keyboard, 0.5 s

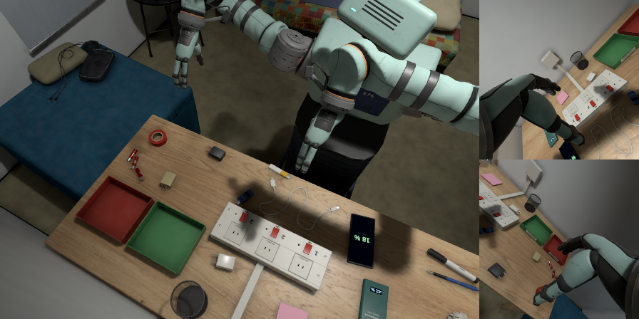R -128 560 600, 2 100 -1, -46 0 -89, 81, tips 13 -9 104, 20 86 105, 5 88 105. L 154 559 354, 0 100 0, 46 0 89, 81, tips 13 9 104, 20 -86 105, 5 -88 105. Camera 881, 0 86 51, 100 0 0

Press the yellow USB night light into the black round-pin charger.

R> d10 f83 s18 k2 e1 l5 x28 thumb 0 12 0 index 0 -10 0 middle 0 -13 0 L> a8 f81 w43 e3 x43 thumb 0 -19 0 index 0 20 0 middle 0 20 0
